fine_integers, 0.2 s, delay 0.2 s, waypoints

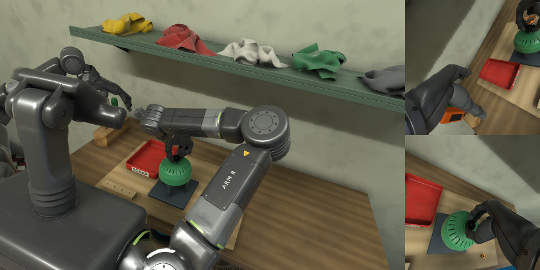R 450 -36 181, 0 0 -100, 94 -35 0, 24, tips 15 27 124, 24 66 125, 6 67 125, -10 40 63, -21 39 57. L 498 258 255, 0 0 -100, -82 57 0, 96, tips 15 12 123, 21 -106 124, 4 -106 125, -13 -107 122, -28 -104 102. Base. Camera -126 -300 711, 79 24 -56, 36 -93 11
44987,-3574,18125,-25817,-17837,-36,2395,1523,2738,12430,2389,6598,12549,591,6670,12521,-951,3965,6286,-2129,3903,5657,49792,25767,25527,14560,-27822,24,9600,1507,1200,12308,2108,-10566,12423,399,-10620,12530,-1253,-10688,12155,-2814,-10438,10222,0,0,0

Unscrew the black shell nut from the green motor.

44962,-3570,18125,-28397,-13390,-18,462,1767,5290,11546,2190,5368,12147,596,5426,12063,-952,4020,6121,-2089,3973,5666,49770,25781,25539,14676,-27766,99,9600,1507,1200,12308,2108,-10566,12423,399,-10620,12529,-1253,-10689,12155,-2814,-10438,10222,79,-7,-4
